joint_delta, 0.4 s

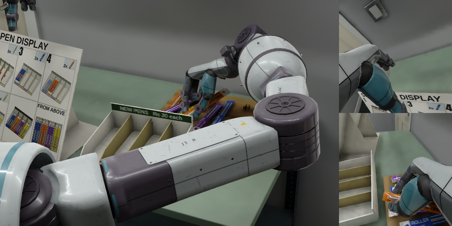R joints -38 110 71 81 139 -74 -32, 717 -442 64, -39 33 -86, 70 71 -5, 6, tips 22 39 153, 24 76 155, 9 56 79. L joints 143 28 -73 96 72 -98 64, 783 6 321, 0 0 -100, -100 0 0, 119, tips 22 14 152, 30 -130 154, 6 -130 154. Torso joints 270. Base. Camera -589 -543 852, 85 10 -52, 9 -99 -5

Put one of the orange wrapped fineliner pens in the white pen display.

R506504501493501492503494t502506499i500496499m500500500 B500500500
